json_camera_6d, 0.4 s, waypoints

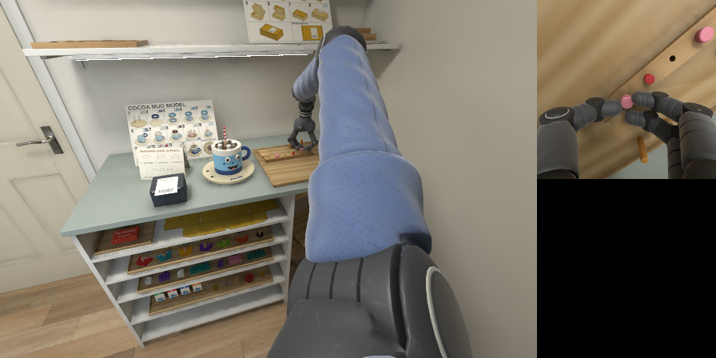R 177 -157 1219, -1 83 56, -89 -26 36, 7, tips 0 -17 158, 15 16 160, -15 8 158. Base. Head -60 32. Camera 559, 0 -85 -53
{"arm": {"position": [0.177, -0.157, 1.219], "rotation": [-0.447, 0.498, -0.744, -0.895, -0.258, 0.365], "gripper": 0.007, "thumb": [0.000, -0.017, 0.158], "index": [0.015, 0.016, 0.160], "middle": [-0.015, 0.008, 0.158]}, "base": [0.000, 0.000, 0.000], "head": [-1.040, 0.553]}

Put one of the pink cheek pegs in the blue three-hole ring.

{"arm": {"position": [0.143, -0.213, 1.129], "rotation": [-0.711, 0.257, -0.655, -0.684, -0.469, 0.558], "gripper": 0.004, "thumb": [0.000, -0.016, 0.157], "index": [0.015, 0.014, 0.159], "middle": [-0.015, 0.008, 0.159]}, "base": [0.000, 0.000, 0.000], "head": [-1.040, 0.553]}
